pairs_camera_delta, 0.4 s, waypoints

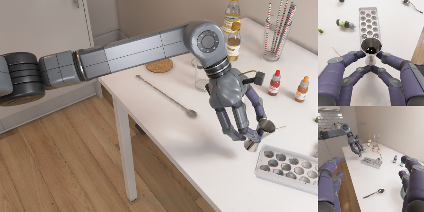R 387 222 419, -8 -48 88, 100 -9 5, 151, tips 22 -87 176, 22 87 176, -22 87 176, -22 -87 176. L 226 65 854, 48 80 35, -48 58 -66, 22, tips 22 20 176, 22 -21 176, -22 -7 175, -22 7 175. Camera 725, -2 -74 -67

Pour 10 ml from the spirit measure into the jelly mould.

R: position x=+0 y=+0 z=+0 | L: position x=-11 y=-2 z=+4 rotation rx=-2.1 ry=+2.4 rz=-4.7 grip=-15 thumb thumb_x=+0 thumb_y=-11 thumb_z=-4 index index_x=+0 index_y=+15 index_z=-6 middle middle_x=+0 middle_y=+14 middle_z=-6 ring ring_x=+0 ring_y=-12 ring_z=-6
